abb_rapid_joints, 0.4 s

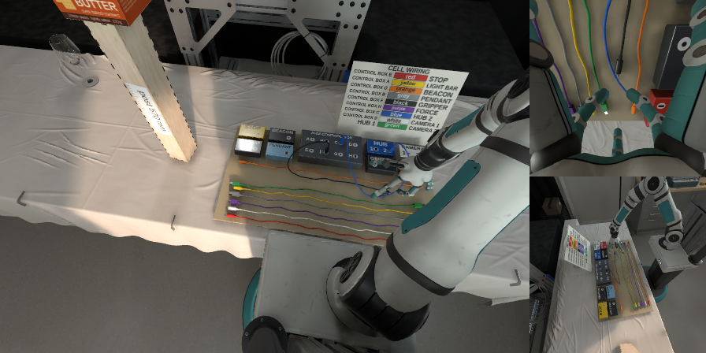R joints 29 33 118 3 29 22, 459 -210 94, 0 3 -100, 59 -81 -3, 147, tips 0 -118 127, 110 -36 130, 13 18 147, -61 85 138, -21 -7 147. Torso joints 662. Base. Camera 6 196 870, 46 8 -88, 17 -99 0
MoveAbsJ [28.7,33.4,118.1,3.2,29.4,22.2], vmax, fine, tool0;
g_MoveTo 147.3;
Set_thumb [0.0,-118.3,127.0];
Set_index [109.9,-35.6,130.4];
Set_middle [12.9,17.8,146.6];
Set_ring [-61.4,84.8,138.2];
Set_little [-21.1,-7.1,147.0];
Set_torso [662.5];
Set_base [0.0,0.0,0.0];

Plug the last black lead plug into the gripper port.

MoveAbsJ [28.6,33.3,118.2,3.2,29.4,22.2], vmax, fine, tool0;
g_MoveTo 155.9;
Set_thumb [0.0,-118.3,126.6];
Set_index [111.9,-36.2,128.3];
Set_middle [13.4,17.3,147.0];
Set_ring [-68.4,94.8,129.2];
Set_little [-21.3,-7.6,146.5];
Set_base [0.0,-0.1,0.0];
